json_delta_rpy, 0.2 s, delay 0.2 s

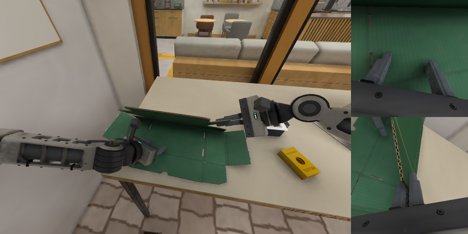R 443 -116 133, 27 78 -57, 76 19 62, 2. L 414 110 18, 67 -33 -66, -43 -90 0, 61. Base. Head 5 43. Camera 121 6 444, 73 6 -68, 9 -100 0

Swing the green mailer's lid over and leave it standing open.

{"right": {"position": {"x": -8.6, "y": 2.6, "z": -7.9}, "rotation": {"roll": -5.1, "pitch": -4.9, "yaw": 4.0}, "grip": 0.00}}
